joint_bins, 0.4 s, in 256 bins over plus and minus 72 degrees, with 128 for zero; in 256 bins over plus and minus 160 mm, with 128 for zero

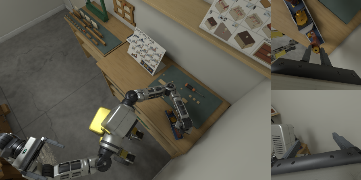R joints 59 146 46 71 -37 115 -159, -39 -273 683, 97 6 -24, 8 -99 7, 110. L joints 77 41 -72 101 -98 102 142, 451 179 130, 0 0 -100, 100 -10 0, 29. Torso joints 437. Base. Camera 314 -164 1321, -23 41 -88, 93 37 -7

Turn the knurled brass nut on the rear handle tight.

128 128 128 128 128 128 128 255 128 128 128 128 128 128 131 67 128 128 128 128
